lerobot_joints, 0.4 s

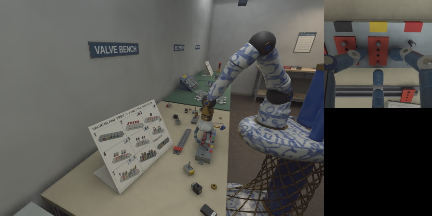R joints -32 39 -29 124 43 27 -72, 431 45 47, 0 0 -100, 76 65 0, 37, tips 0 -28 147, 24 15 146, -21 12 145. Torso joints 593. Base. Camera 632 798 565, 5 -92 -38, -100 -6 1
{"j1.pos": -32.1, "j2.pos": 39.2, "j3.pos": -29.3, "j4.pos": 124.0, "j5.pos": 43.2, "j6.pos": 27.2, "j7.pos": -71.7, "grip.pos": 26, "thumb_x.pos": 0.0, "thumb_y.pos": -27.9, "thumb_z.pos": 146.5, "index_x.pos": 23.5, "index_y.pos": 14.9, "index_z.pos": 146.2, "middle_x.pos": -20.8, "middle_y.pos": 12.4, "middle_z.pos": 145.1, "t1.pos": 593.5, "forward.pos": 0.0, "left.pos": 0.0, "turn_left.pos": 0.0}

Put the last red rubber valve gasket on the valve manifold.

{"j1.pos": -34.2, "j2.pos": 38.5, "j3.pos": -32.0, "j4.pos": 124.1, "j5.pos": 43.7, "j6.pos": 28.9, "j7.pos": -72.0, "grip.pos": 29, "thumb_x.pos": 0.0, "thumb_y.pos": -27.8, "thumb_z.pos": 146.5, "index_x.pos": 23.5, "index_y.pos": 14.8, "index_z.pos": 146.0, "middle_x.pos": -24.8, "middle_y.pos": 14.4, "middle_z.pos": 146.1, "t1.pos": 593.9, "forward.pos": 0.0, "left.pos": 0.0, "turn_left.pos": 0.0}
